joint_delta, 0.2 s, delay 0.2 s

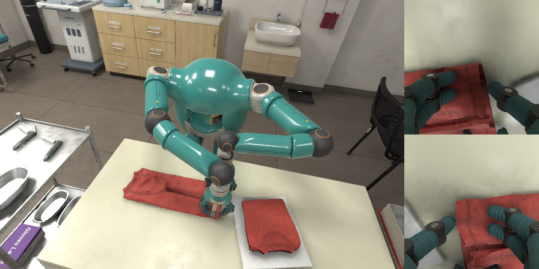R joints 125 11 -80 49 -81 91 -26, 534 135 781, -11 -1 -99, 0 -100 1, 37, tips 0 -28 146, 12 26 147, -12 26 147. L joints 110 67 -73 127 -94 86 162, 437 132 782, 9 0 -100, 24 97 2, 36, tips 0 28 146, 12 -26 147, -12 -26 146. Torso joints 320. Base. Camera 1024 155 1545, -75 -14 -64, -22 97 5

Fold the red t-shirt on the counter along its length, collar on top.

R497501499504499496502501t500500500i500500500m500500500 L497499498500495498500501t500500500i500500500m500499500 B500500500
